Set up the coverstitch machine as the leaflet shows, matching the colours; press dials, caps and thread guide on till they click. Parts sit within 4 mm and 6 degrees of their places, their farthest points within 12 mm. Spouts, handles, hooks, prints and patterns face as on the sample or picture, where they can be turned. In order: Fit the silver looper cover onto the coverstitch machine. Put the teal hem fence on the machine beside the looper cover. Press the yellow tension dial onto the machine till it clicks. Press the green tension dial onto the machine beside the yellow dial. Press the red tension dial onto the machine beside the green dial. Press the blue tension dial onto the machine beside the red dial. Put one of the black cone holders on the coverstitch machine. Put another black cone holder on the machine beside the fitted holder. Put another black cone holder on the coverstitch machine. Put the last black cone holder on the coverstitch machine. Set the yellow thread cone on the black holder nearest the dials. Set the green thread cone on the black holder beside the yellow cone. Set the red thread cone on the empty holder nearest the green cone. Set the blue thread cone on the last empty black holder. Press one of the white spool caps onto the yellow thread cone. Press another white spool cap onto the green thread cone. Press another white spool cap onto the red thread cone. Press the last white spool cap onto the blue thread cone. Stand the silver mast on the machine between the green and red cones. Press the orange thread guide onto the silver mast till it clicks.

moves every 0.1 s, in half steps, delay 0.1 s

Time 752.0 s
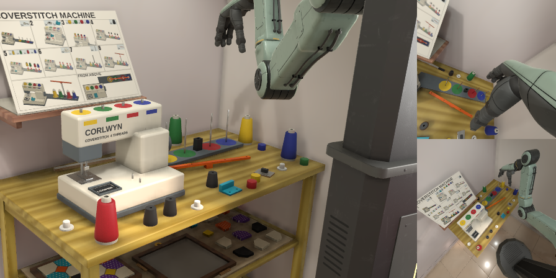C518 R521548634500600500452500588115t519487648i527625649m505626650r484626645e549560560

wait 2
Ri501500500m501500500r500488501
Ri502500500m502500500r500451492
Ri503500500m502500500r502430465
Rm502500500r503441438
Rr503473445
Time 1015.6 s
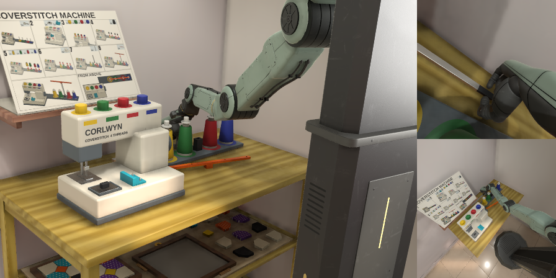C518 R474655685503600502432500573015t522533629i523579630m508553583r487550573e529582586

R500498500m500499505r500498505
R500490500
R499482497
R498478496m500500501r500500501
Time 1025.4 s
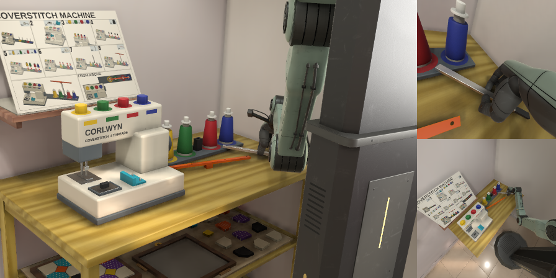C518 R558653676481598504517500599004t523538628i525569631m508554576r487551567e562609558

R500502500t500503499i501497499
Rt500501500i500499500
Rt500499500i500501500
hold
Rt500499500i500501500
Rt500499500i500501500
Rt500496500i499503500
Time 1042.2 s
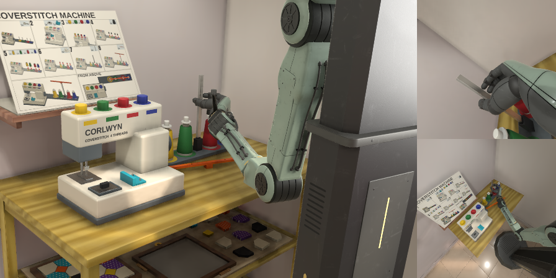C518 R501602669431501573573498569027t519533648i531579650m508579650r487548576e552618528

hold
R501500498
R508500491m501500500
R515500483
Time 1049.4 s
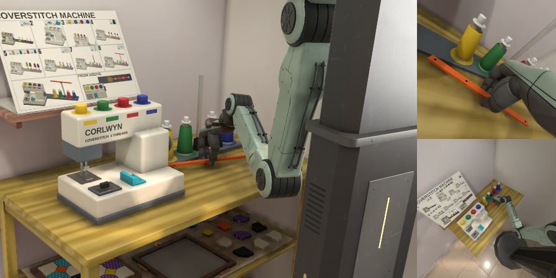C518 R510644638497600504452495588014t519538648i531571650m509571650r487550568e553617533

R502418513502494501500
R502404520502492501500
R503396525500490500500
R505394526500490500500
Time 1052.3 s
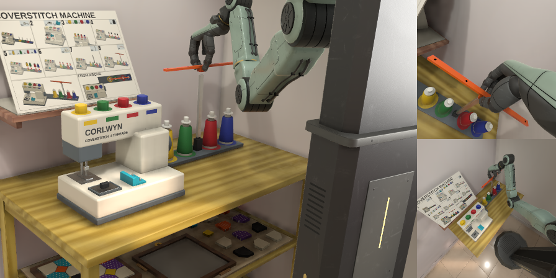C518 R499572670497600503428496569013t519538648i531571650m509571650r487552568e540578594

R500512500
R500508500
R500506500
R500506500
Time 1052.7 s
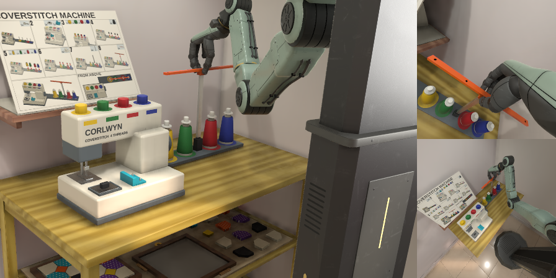C518 R499575670497600503428496569013t519538648i531571650m509571650r487552568e540580592

R500508500
R500508500
hold
hold
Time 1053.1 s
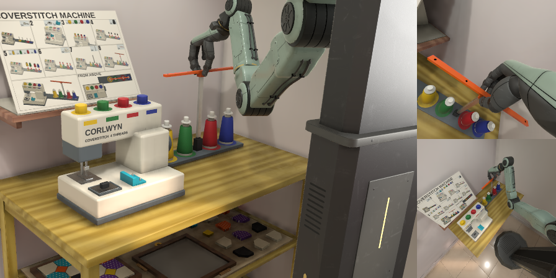C518 R499576670497600503428496569013t519538648i531571650m509571650r487552568e540580592

hold
R500504500t503526491i498488496m498488495
R500510500t503528490i498487495m498487494
R500516500t503529489i498486495m499486494
R500518500
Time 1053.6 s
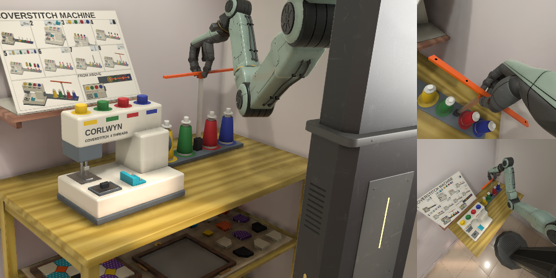C518 R499578670497600503428496569013t519539648i531571650m508571650r487552568e540581591

R500524500498500499500
R500534500498500496500
R499540502t503528490i497486495m498485493
R497544501495498497500
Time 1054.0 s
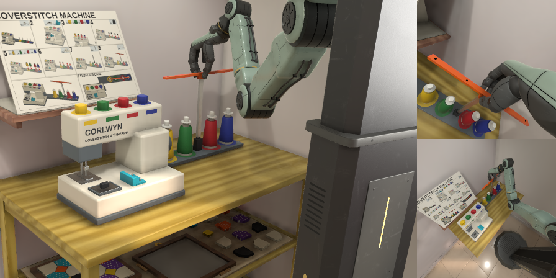C518 R499579670497600504428495569012t519539648i532571650m509571650r487552568e540582590

R499544502
hold
hold
R499540502
R499526502496500500500
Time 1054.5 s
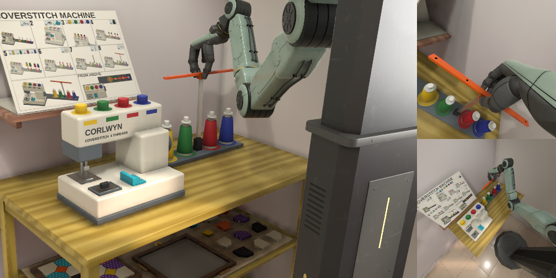C518 R499579670498600504427496569012t519539648i531571650m508570649r487552568e540582591

R499510502497500501500
R499498502499500502500
R499490502502500501500
R500486500
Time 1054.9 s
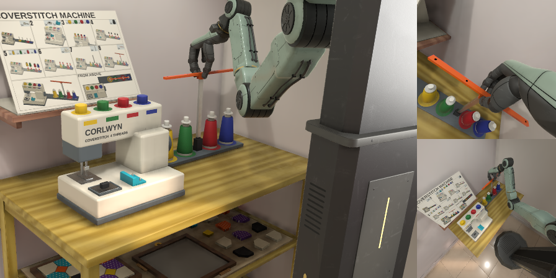C518 R499578670497600502427496569013t519539648i531571650m508571650r487552568e540581591

R501484498
hold
hold
hold
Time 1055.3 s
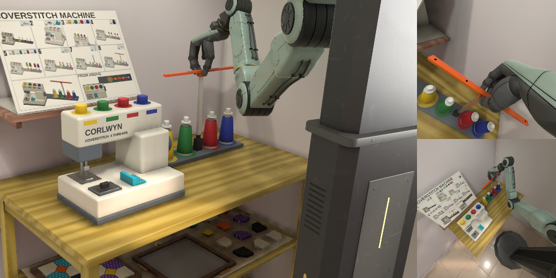C518 R499576670497600504427495569013t519539648i531571650m508571650r487552568e540580592

R500504500
R501508498500502500500
R500514500
R498516499
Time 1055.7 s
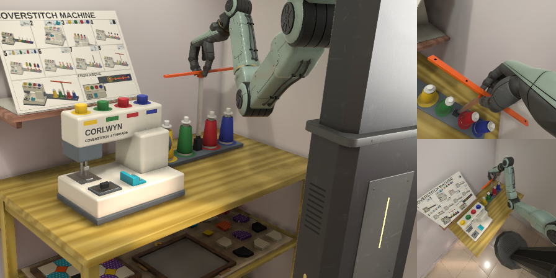C518 R499577670497600503428495569013t519539648i531571650m508571650r487552568e540581591

R498516499498500499500
R500518500
hold
R499512502
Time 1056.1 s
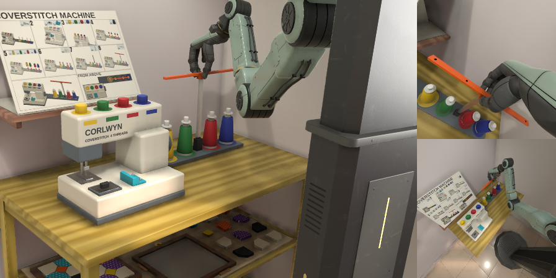C518 R499578670497600503428495569013t519539648i531571650m508571650r487552568e540582591

R499510502
R500508500
R500506500500500500500
hold
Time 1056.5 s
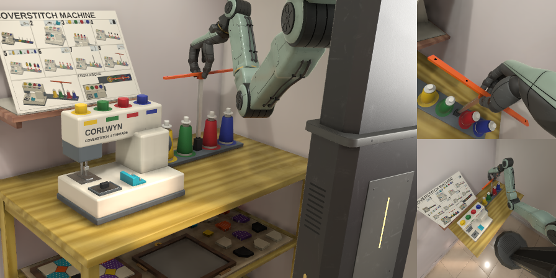C518 R499578670497600503428496569013t519539648i531571650m508571650r487552568e540582591

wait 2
Rt502515496i498493498m499492497
Rt500501500i500499500m500499500
Rt500499500i500501500m500501500
hold
Rt500500499i500501500m500501500
Rt500499500i500501500m500501500
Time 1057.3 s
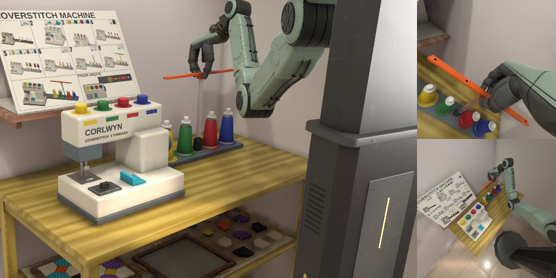C518 R499578670497600503428496569017t519537649i531573650m508572650r487552568e540582591

Rt500496500i500506500m500505500r500500501
Rt500493500i500508499m500509499r500498505
Rt500495500i500506500m500507500r500499506
Rt500499500i500502500m500503500r500499506
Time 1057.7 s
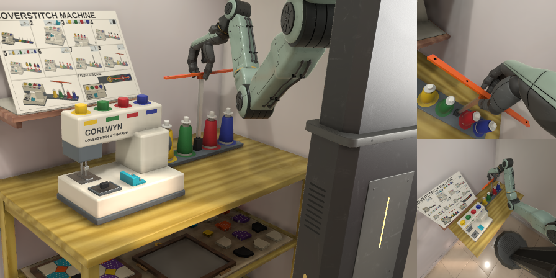C518 R499579670497600503428496569028t519532648i531579650m508579649r487551571e540582590

Rr500499506
Rr500498505
Rr500498504
hold
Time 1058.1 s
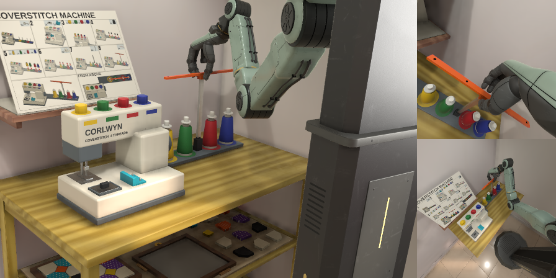C518 R499579670497600503428496569029t519532648i531580650m508580650r487549578e540582590

R501494498
R501484498
R502472501
R502464504
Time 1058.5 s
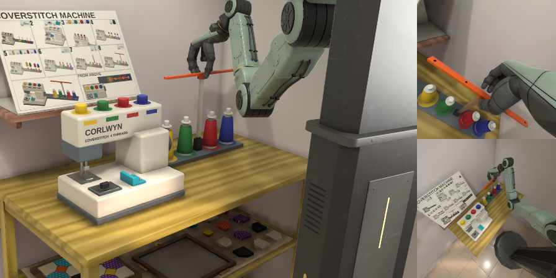C518 R499577670497600503428496569029t519532648i531580650m508580650r487548579e540581591

R511454512t500496500i500504500m500504500
R526446526t500493500i500508500m500508500
R534444536t500490500i500511500m500510500
R534448536t500489500i500511500m500511500
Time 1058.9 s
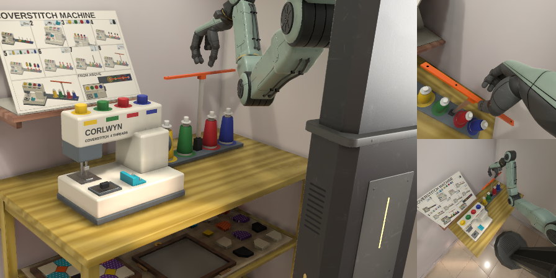C518 R503566674497600503428496569039t519527648i531585650m508586650r487548579e541574597

R529460530t501491500i500508500m500508500
R521472520
R511480512
R507488507t500499500
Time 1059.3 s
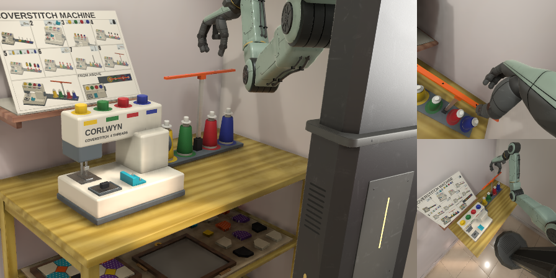C518 R509558680497600503428496569059t520517648i531595650m509595650r487548579e544565603

R505494503
R503498502
hold
hold
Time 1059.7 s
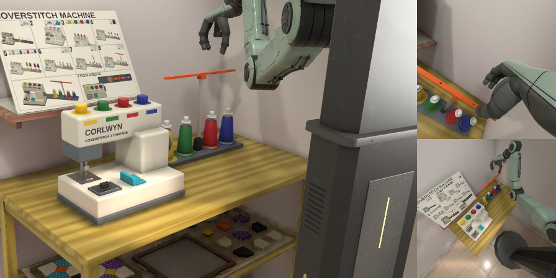C518 R510557681497600503428496569060t520516648i531595650m509595650r487548579e545563604

hold
hold
hold
hold
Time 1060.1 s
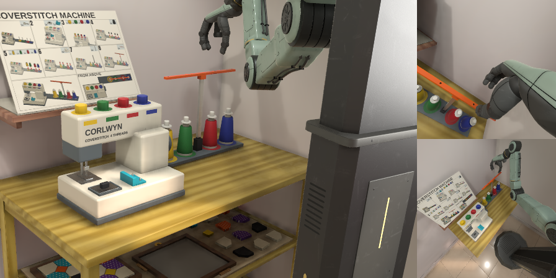C518 R510557681497600503428496569060t520516648i531595650m509595650r487548579e545563604

hold
hold
hold
hold
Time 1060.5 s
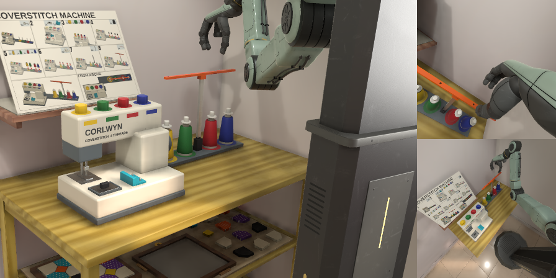C518 R510557681497600503428496569060t520516648i531595650m509595650r487548579e545563604

done
